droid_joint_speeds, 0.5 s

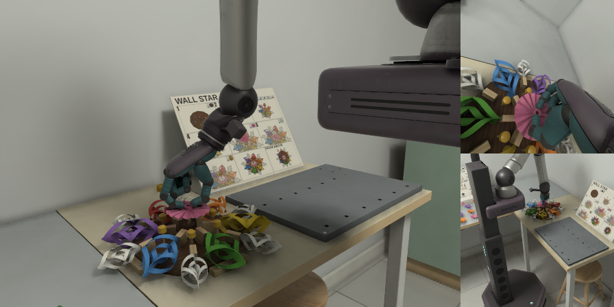R joints -22 59 -7 116 -53 -38 13, 421 199 60, 0 0 -100, 47 88 0, 5, tips 17 32 107, 18 59 108, 6 45 63, -10 43 56, -22 42 51. Torso joints 836. Base. Camera -164 572 339, 75 -62 -24, -65 -76 -3

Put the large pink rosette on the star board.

[0.00, 0.02, 0.00, -0.01, 0.01, -0.01, -0.01, 1.00, 0.000, 0.000, 0.000, 0.000, 0.000, 0.000, 0.000, 0.000, 0.000, 0.000, 0.000, 0.000, 0.000, 0.000, 0.000, 0.000, 0.000, 0.000, 0.000]
